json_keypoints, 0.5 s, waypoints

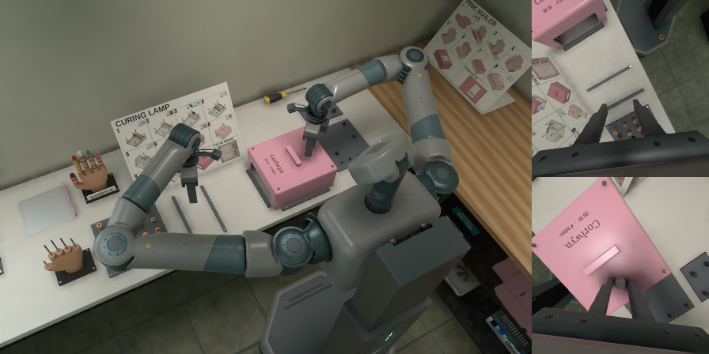R 475 -91 125, 0 0 -100, 70 -72 0, 35. L 457 362 187, 0 0 -100, -93 36 0, 60. Base. Camera -354 589 1464, 49 -30 -82, -47 -88 4
{"right": {"points": [474.5, -90.8, 245.2, 455.6, -71.5, 125.2, 493.6, -110.6, 125.3]}, "left": {"points": [456.6, 361.8, 306.8, 419.3, 376.3, 186.9, 493.7, 347.8, 186.8]}, "base": [0.0, 0.0, 0.000]}

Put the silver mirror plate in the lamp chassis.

{"right": {"points": [472.1, -117.8, 275.2, 452.7, -98.3, 155.3, 490.7, -137.4, 155.2]}, "left": {"points": [489.1, 432.0, 286.6, 466.5, 423.1, 166.8, 512.2, 424.7, 166.8]}, "base": [0.0, -0.1, 0.000]}
